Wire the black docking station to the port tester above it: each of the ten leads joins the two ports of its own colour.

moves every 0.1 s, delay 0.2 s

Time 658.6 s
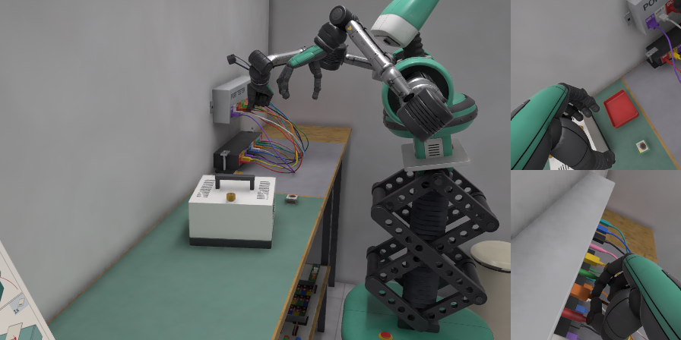C518 R496589694475596511531498595000t517538606i520553609m507545563r490543557l478542551e564541719 L529558603500600500597500477061t515491625i521415626m504415625r488414622l473413610e594559541

R503499500
hold
hold
R501499500
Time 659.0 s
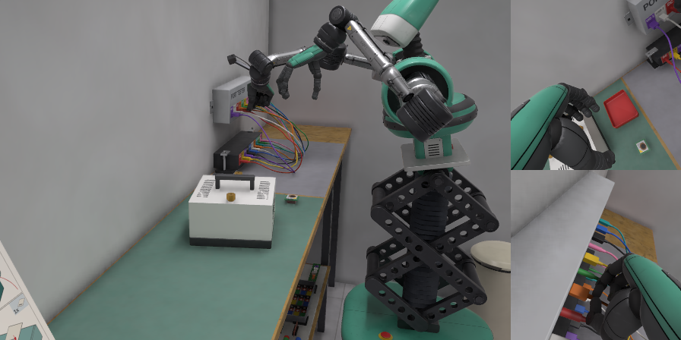C518 R496589694475596511531498595000t517538606i519552609m507545563r489543556l478542551e564541719 L529558603500600500597500477061t515491625i521415626m504415625r488414622l473413610e594559541

R500499500
R499499501
R497499502
R496499502
R495499502
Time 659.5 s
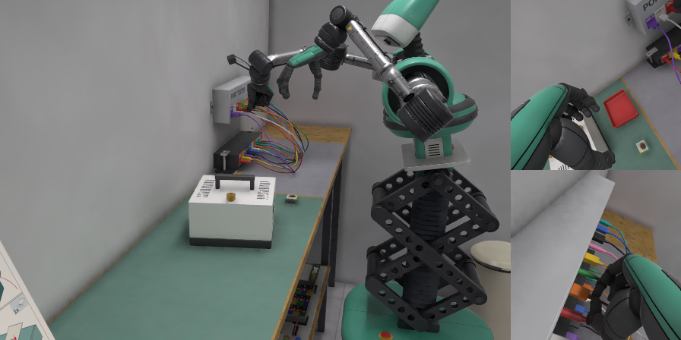C518 R496589694475596511531498595000t517538606i519552609m507545563r489543556l478542551e565541718 L530558603500600500597500477061t515491625i521415626m504415625r488414622l473413610e594559541

R495500503
R495500503
hold
hold
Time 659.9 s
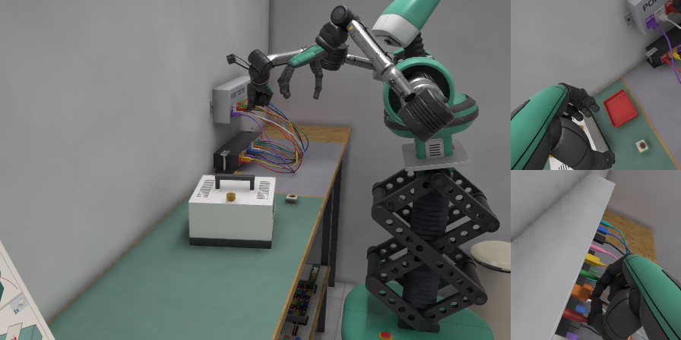C518 R495589694475596511531498595000t516538606i519552609m507545563r489543556l478542551e565541718 L530558603500600500597500477061t515491625i521415626m504415625r488414622l473413610e594559541

R497500502
R498500501
R499500501
R500500500
hold
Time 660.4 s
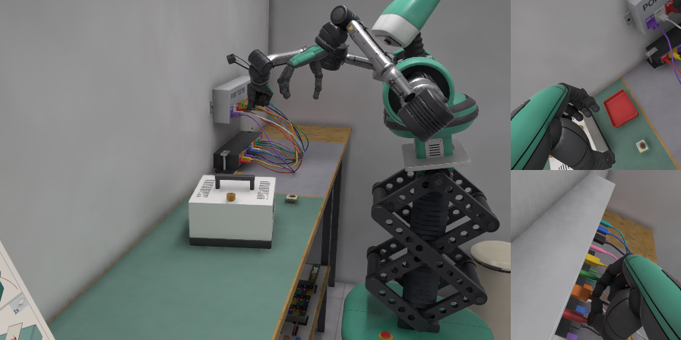C518 R495589695475596511531498595000t516538606i519552609m507545563r489543556l478542551e564541718 L530558603500600500597500477061t515491625i521415626m504415625r488414622l473413610e594559541

R500500501
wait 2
Rt503513493i503487491
Rt503509495i502492493m500500502r500499501l500499501
R500500500t502501498i500502497m500498506r500498504l501497503
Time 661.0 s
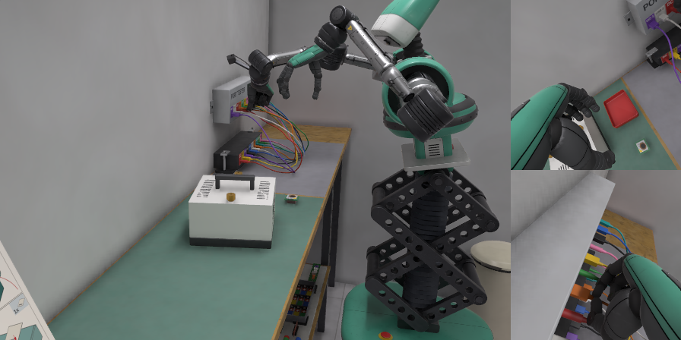C518 R496589695475596511531498595000t516538606i519552609m507545563r489543556l478542551e564541718 L530558603500600500597500477061t515491625i521415626m504415625r488414622l473413610e594559541

Rt501495500i499508499m499500507r501498508l501498507
Rt501494501i499509500m499499504r500499505
Rt501494501i499508501m500500502
Ri500503500m500500502r500500502l500500502
Rt501498500i500502500
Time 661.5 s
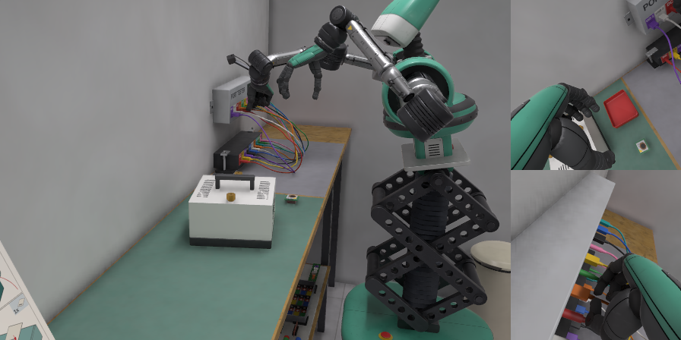C518 R496589695475596511531498595002t517534606i518560608m506544570r490541563l479539558e564541718 L530558603500600500597500477061t515491625i521415626m504415625r488414622l473413610e594559541

Rt500498501m500500502r500500502
Rm500500502r500500502l501500501
R500499500m500500502
R500496500500500501500i499500501m500500502
R501491500500499503500t499500500
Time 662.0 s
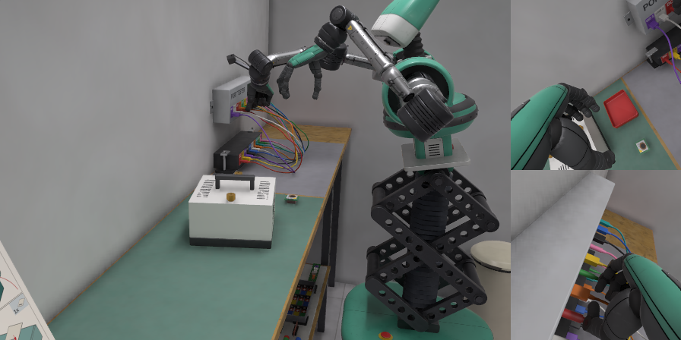C518 R496589695475596511531498595006t518531607i518562607m506544573r490541566l479539559e564541718 L530558603500600500597500477061t515491625i521415626m504415625r488414622l473413610e594559541

R506485499500499506500t500501500i500499500
R511482498500498507500
R512484498501498506500t500501500
R509488498501498504500
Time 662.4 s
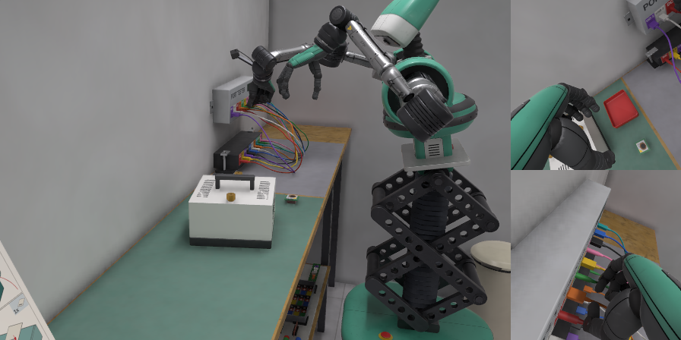C518 R497583694468594510530500595006t518532607i518562608m506544574r490541566l479539560e566537723 L530558603500600500597500477061t515491625i521415626m504415625r488414622l473413610e594559541

R505494499
R502498500
R500500500500500500500
hold
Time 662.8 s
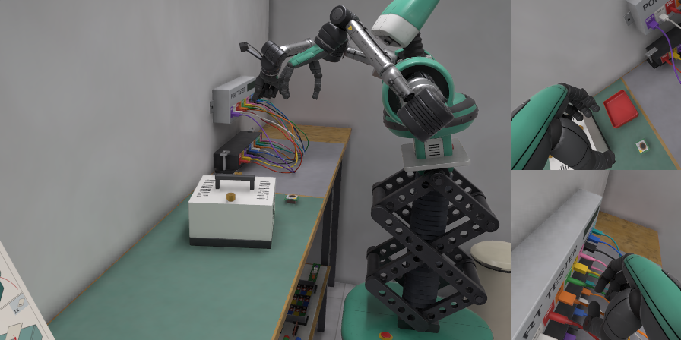C518 R500580694464593511528500596005t518532607i518562608m506544574r490541566l479539560e567535725 L530558603500600500597500477061t515491625i521415626m504415625r488414622l473413610e594559541

R501499500t500497500i500503500
R503496500t499492500i499509500e502494500
R505491499t499487501i498514500e505489501
R510483497t498485503i497517504e507482499
R515478496t497484509i498515509e509479500
